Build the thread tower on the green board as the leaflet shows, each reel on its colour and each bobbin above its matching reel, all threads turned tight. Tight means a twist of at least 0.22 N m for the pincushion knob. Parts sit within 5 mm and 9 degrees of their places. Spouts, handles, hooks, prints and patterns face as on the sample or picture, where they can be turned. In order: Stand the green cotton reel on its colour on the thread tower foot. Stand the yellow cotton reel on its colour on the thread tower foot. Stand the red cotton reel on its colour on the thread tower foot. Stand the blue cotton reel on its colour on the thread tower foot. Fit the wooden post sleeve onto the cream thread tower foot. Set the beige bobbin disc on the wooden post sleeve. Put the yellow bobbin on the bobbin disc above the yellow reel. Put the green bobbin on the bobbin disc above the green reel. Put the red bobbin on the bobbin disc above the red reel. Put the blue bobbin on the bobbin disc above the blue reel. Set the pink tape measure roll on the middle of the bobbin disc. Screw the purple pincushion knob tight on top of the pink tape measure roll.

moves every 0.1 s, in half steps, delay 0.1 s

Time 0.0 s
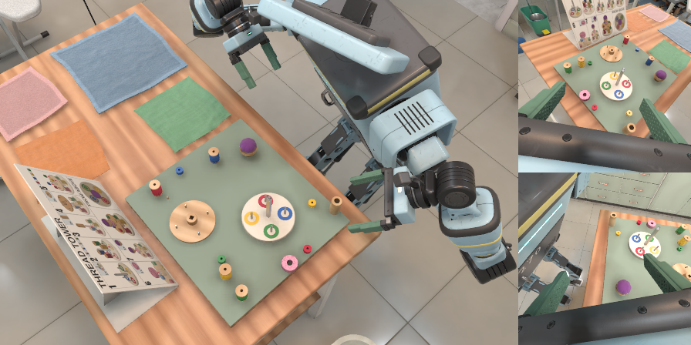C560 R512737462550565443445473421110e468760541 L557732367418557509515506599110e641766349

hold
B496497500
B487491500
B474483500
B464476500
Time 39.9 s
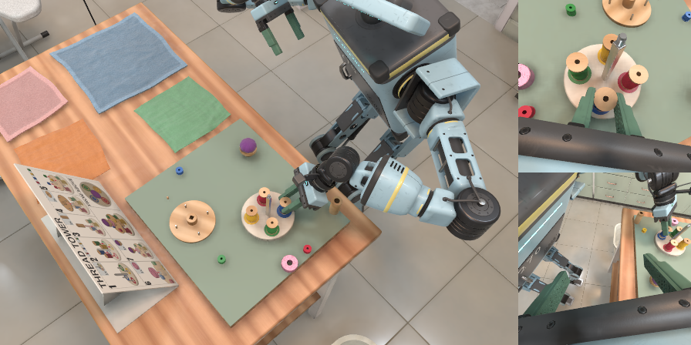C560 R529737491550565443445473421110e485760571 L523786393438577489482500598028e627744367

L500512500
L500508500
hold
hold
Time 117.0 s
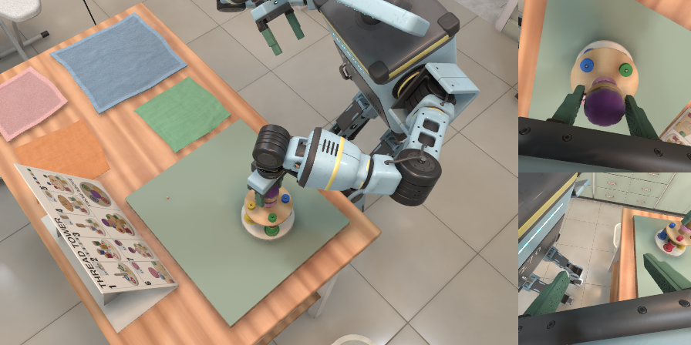C560 R529737491550565443445473421110e485760571 L513766391499600500449500414058e589721378

hold
L500500500500500500486
hold
hold
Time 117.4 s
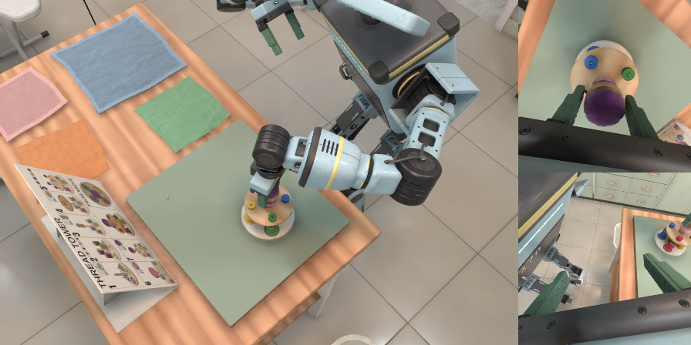C560 R529737491550565443445473421110e485760571 L513766391499600500453500412050e589721378

hold
hold
L500500500500500500494
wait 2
L500500500500546500500
L500500500500594500500
L500500500500610500500e496508498
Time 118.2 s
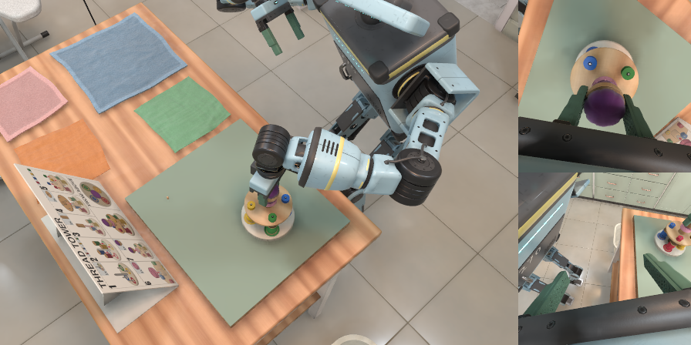C560 R529738491550565443445473421110e485760571 L513766391499600500433500425049e589722378

L500500500500610500500
L500500500500610500500
L500500500500610500500
L500500500500612500500e497504500
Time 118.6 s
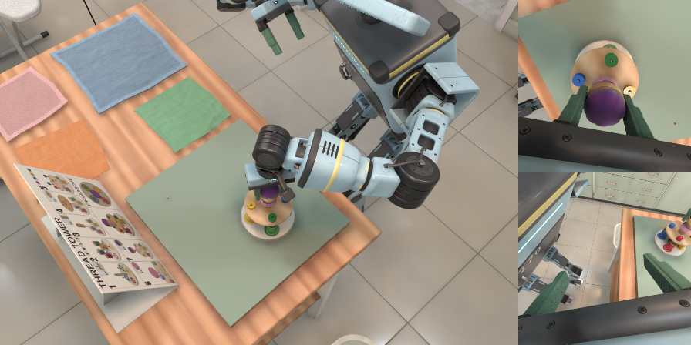C560 R529738491550565443445473421110e485760571 L513766391499600501400499498049e589724377

L500500500500612500500
L500500500500612500500
L500500500499612498500
L500500500500612500500
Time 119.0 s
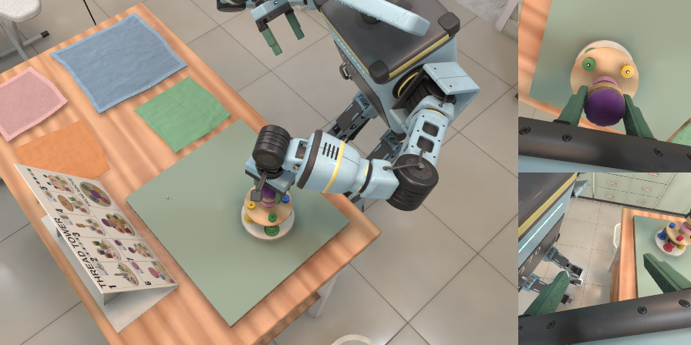C560 R529738491550565443445473421110e485760571 L513766391499600501432499573049e588726377

L500500500500612500500e496502501
L500500500500610500500
L500500500500612500500
L500500500500612500500
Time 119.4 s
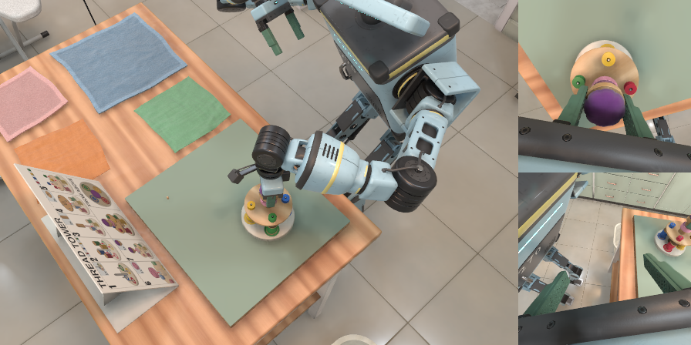C560 R529738491550565443445473421110e485760571 L513766391499600501508499600049e588727377

L500500500500612500500
L500500500500612500500e500502500
L500500500500606500500
L500500500500582500500
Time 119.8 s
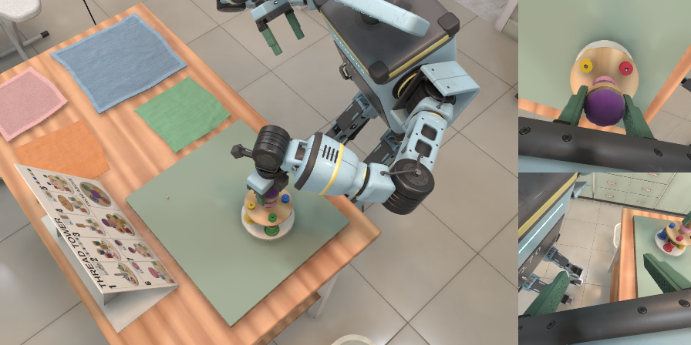C560 R529738491550565443445473421110e485760571 L513766391499600501579500561049e587729377

L500500500500552500500
L500500500500540500500
L500500500500538500500
L500500500500536500500
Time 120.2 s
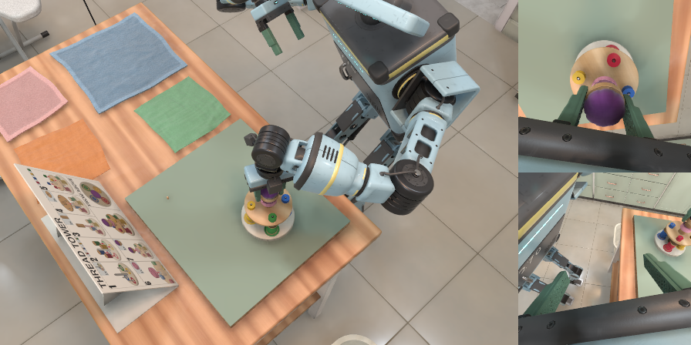C560 R529737491550565443445473421110e485760571 L513766391500600501597500524049e587730377

L500500500500540500500
L500500500500568500500
L500500500500590500500e500500500
L500500500500576500500
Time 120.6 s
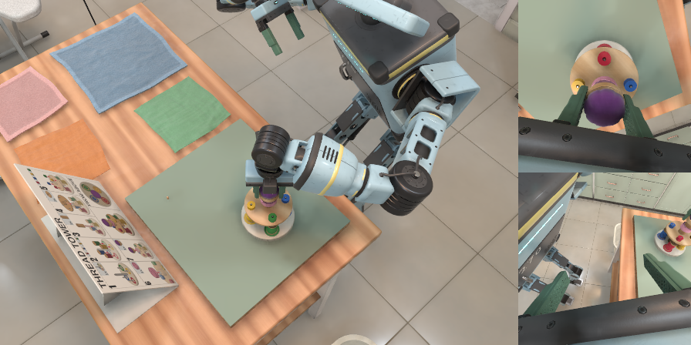C560 R529737491550565443445473421110e485760571 L513766391500600501598501481049e587730376

L500500500500552500500
L500500500500540500500
L500500500500538500500
L500500500500538500500
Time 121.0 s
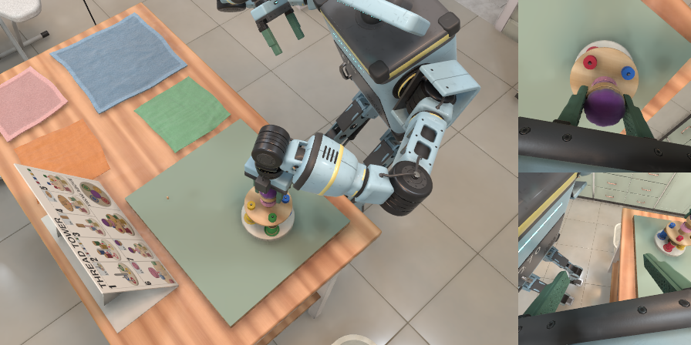C560 R529738491550565443445473421110e485760571 L513766391500600500583501444049e587731376

L500500500500542500500
L498500501500566500500
L498500501500594500500
L498500501500610500500e499500498
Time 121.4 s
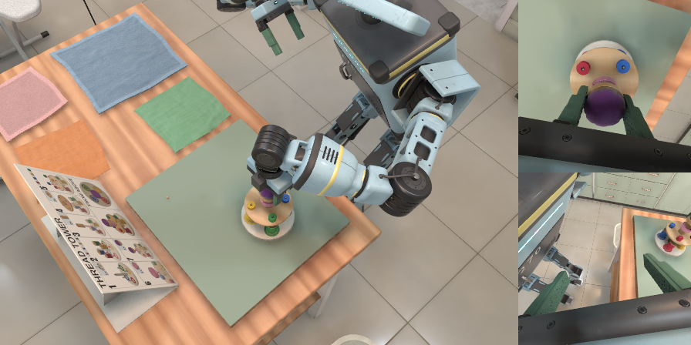C560 R529737491550565443445473421110e485759571 L513766391499600500552501414049e586732376

L500500500500604500500
L500500500500566500500
hold
L498500501500504500500
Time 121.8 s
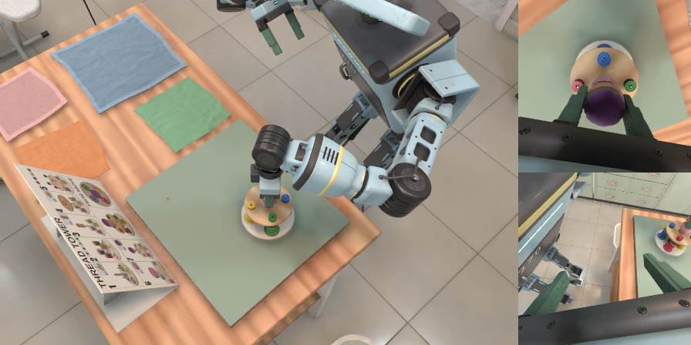C560 R529737491550565443445473421110e485760571 L513766391499600500495500400049e586732376

hold
hold
L500500500500454500510
L500500500500406500509
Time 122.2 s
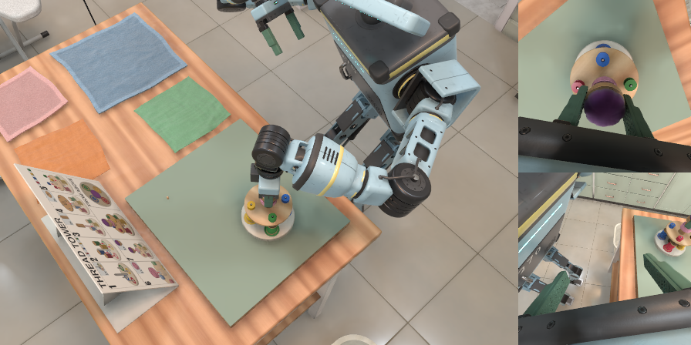C560 R529737491550565443445473421110e485759571 L513766391499600500498500400049e586732376

L500500500500390500500e502494499
L500500500500388500500
L500500500501388502500
L500500500501388502500e502492499
